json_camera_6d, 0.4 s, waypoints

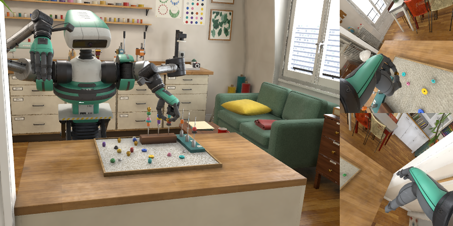R -447 -140 1280, -5 97 25, 30 25 -92, 96, tips 15 -12 123, 21 106 124, 4 106 125, -13 107 122, -28 104 102. L -7 37 1430, -5 97 24, -93 -13 34, 2, tips 17 -34 106, 18 -58 108, 6 -45 64, -10 -42 57, -22 -41 52. Base. Camera 563, 5 -97 -25
{"right": {"position": [-0.447, -0.140, 1.280], "rotation": [0.953, -0.029, 0.303, 0.300, 0.253, -0.920], "gripper": 0.096, "thumb": [0.015, -0.012, 0.123], "index": [0.021, 0.106, 0.124], "middle": [0.004, 0.106, 0.125], "ring": [-0.013, 0.107, 0.122], "little": [-0.028, 0.104, 0.102]}, "left": {"position": [-0.007, 0.037, 1.430], "rotation": [-0.358, 0.209, -0.910, -0.933, -0.132, 0.336], "gripper": 0.002, "thumb": [0.017, -0.034, 0.106], "index": [0.018, -0.058, 0.108], "middle": [0.006, -0.045, 0.064], "ring": [-0.010, -0.042, 0.057], "little": [-0.022, -0.041, 0.052]}, "base": [0.000, 0.000, 0.000]}

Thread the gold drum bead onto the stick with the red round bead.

{"right": {"position": [-0.447, -0.140, 1.281], "rotation": [0.953, -0.028, 0.303, 0.300, 0.253, -0.920], "gripper": 0.096, "thumb": [0.015, -0.012, 0.123], "index": [0.021, 0.106, 0.124], "middle": [0.004, 0.106, 0.125], "ring": [-0.013, 0.107, 0.122], "little": [-0.028, 0.104, 0.102]}, "left": {"position": [0.073, 0.015, 1.504], "rotation": [-0.357, 0.215, -0.909, -0.933, -0.134, 0.334], "gripper": 0.000, "thumb": [0.018, -0.037, 0.104], "index": [0.019, -0.054, 0.106], "middle": [0.006, -0.044, 0.064], "ring": [-0.011, -0.042, 0.057], "little": [-0.021, -0.041, 0.052]}, "base": [0.000, 0.000, 0.000]}
